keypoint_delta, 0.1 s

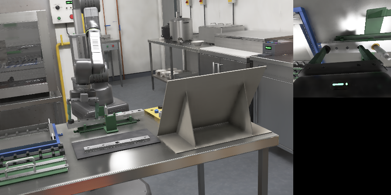R -322 457 1455, -10 99 -4, 94 10 33, 110. Base. Camera 524, -2 26 97, 100 8 0

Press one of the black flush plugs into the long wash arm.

R498505500500503500508499505 B500500500
